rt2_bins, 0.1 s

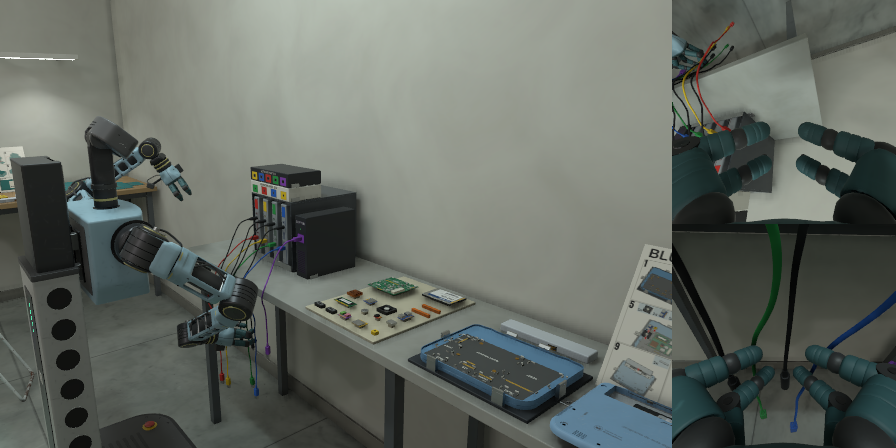R 441 -58 559, 96 0 -27, 0 -100 2, 36, tips 19 -26 111, 19 26 111, -19 18 131, -19 -19 131. L 418 335 960, 49 -18 -85, 34 94 0, 23, tips 19 20 109, 19 -20 109, -19 -19 109, -19 20 109. Base. Camera -317 -1495 1324, 60 77 -24, 79 -62 -1

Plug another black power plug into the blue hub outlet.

0 128 128 128 128 128 128 172 128 128 128 128 128 128 128 128 128 128 128 128 128 128 128 128 128 128 202 128 128 128 128 128 128 128 128 128 128 128 128 128 128 128
